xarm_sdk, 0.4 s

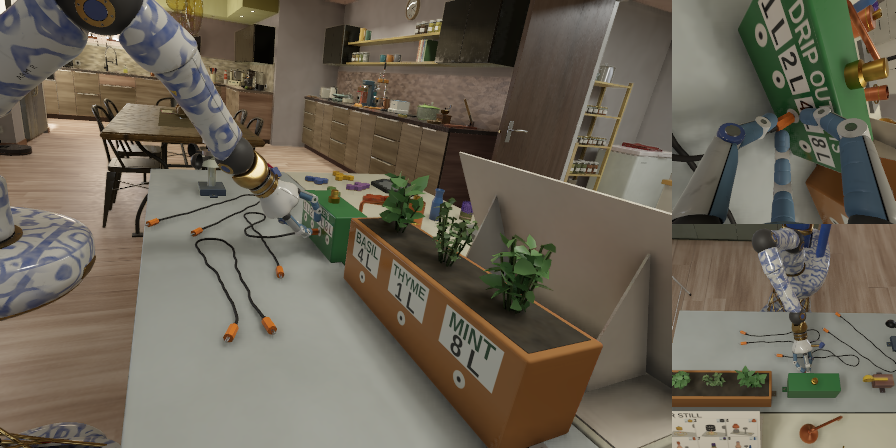R 647 155 59, 67 29 -68, 65 -68 35, 23, tips 0 -18 150, 26 14 147, -10 3 145. Base. Camera 487 -694 376, 24 91 -33, 97 -22 11
arm.set_servo_cartesian([647.4, 155.2, 58.7, 152.7, -40.2, 62.0])
arm.set_gripper_position(135)
arm.move_thumb(0.0, -17.7, 149.5)
arm.move_index(26.4, 13.8, 146.7)
arm.move_middle(-10.0, 3.0, 145.4)
base.move(0.0, 0.0, 0.0)

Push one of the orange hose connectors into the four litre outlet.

arm.set_servo_cartesian([658.1, 150.5, 58.4, 152.0, -40.2, 61.6])
arm.set_gripper_position(46)
arm.move_thumb(0.0, -3.4, 144.1)
arm.move_index(35.9, 24.7, 149.5)
arm.move_middle(-3.4, -2.2, 141.2)
base.move(-0.1, 0.0, 0.0)
